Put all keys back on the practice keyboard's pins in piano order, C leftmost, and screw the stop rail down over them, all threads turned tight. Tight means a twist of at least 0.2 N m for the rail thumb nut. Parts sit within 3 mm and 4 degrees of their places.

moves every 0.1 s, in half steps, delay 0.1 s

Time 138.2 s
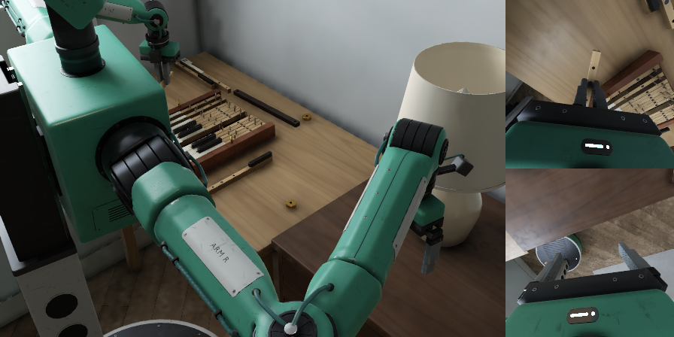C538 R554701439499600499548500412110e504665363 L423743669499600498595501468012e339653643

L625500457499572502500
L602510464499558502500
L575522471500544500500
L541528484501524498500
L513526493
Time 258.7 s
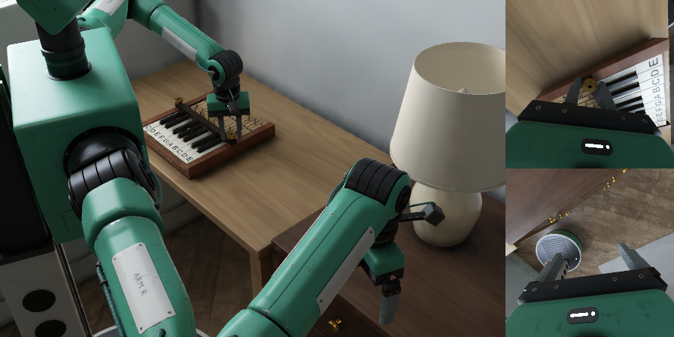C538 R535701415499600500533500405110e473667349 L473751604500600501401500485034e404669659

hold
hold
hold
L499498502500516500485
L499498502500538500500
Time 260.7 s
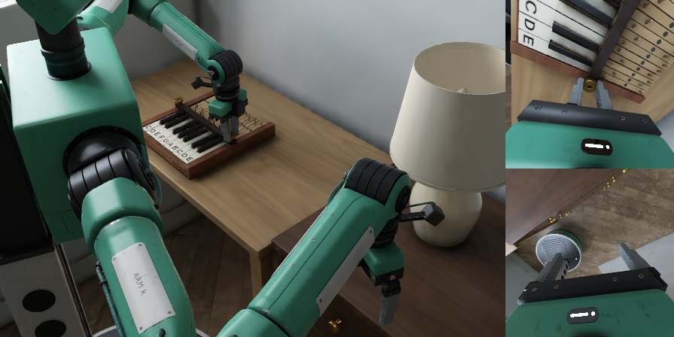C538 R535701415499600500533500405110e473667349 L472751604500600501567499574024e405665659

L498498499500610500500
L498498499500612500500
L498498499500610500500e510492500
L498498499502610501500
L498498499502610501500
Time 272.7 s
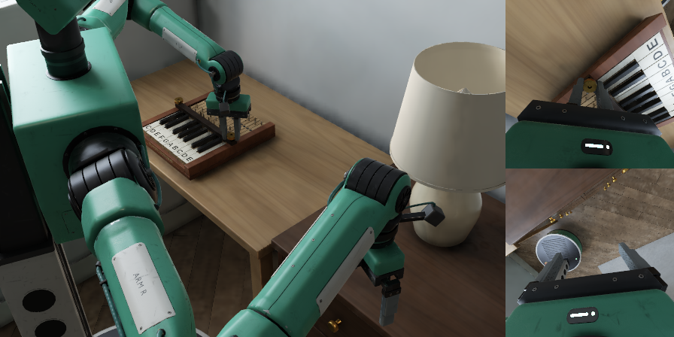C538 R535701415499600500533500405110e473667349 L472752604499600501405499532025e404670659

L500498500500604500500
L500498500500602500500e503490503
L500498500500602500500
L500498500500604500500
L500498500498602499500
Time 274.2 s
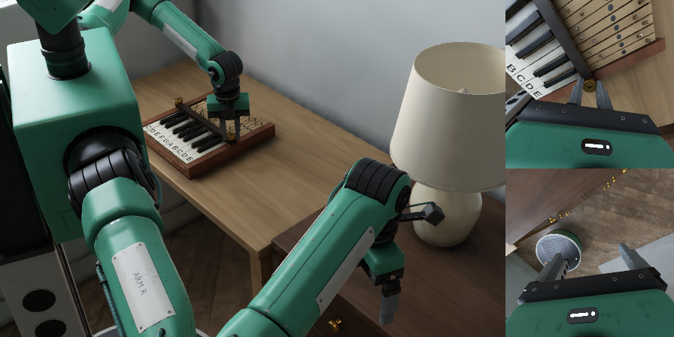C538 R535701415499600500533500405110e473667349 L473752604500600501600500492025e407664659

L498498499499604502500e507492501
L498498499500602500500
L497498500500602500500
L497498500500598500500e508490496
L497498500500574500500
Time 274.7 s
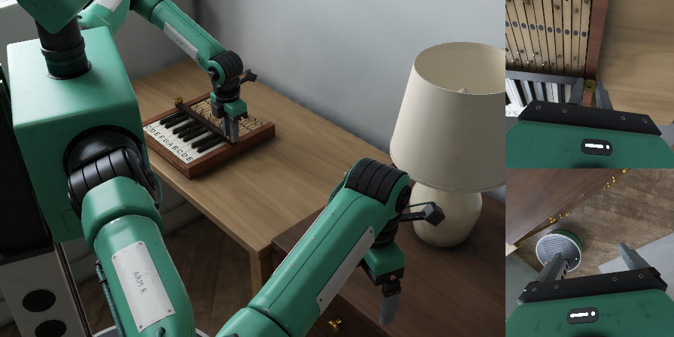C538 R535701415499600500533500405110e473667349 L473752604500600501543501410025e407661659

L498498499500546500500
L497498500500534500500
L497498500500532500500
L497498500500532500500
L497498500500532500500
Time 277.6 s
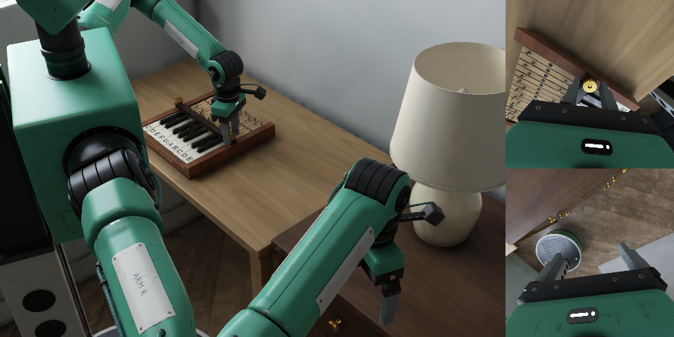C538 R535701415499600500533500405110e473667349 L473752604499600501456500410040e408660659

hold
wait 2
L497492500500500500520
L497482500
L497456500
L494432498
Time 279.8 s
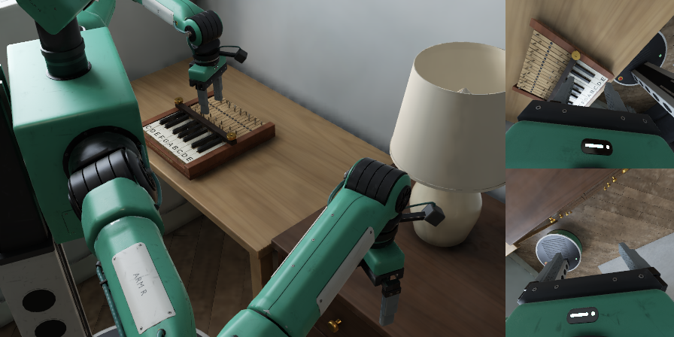C538 R535701415499600500533500405110e473667349 L463721596500600500456500410060e396652659

hold
hold
hold
hold
hold
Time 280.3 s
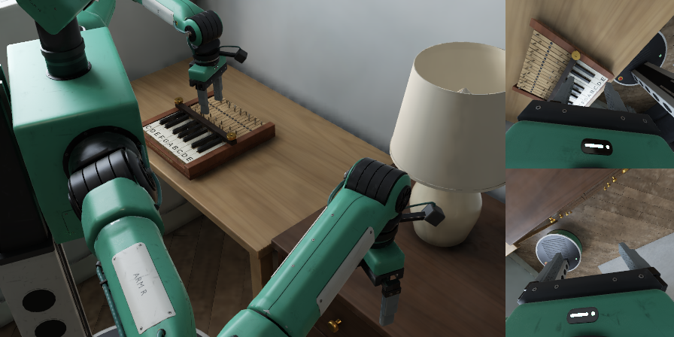C538 R535701415499600500533500405110e473667349 L462721596500600500456500410060e396652659

done
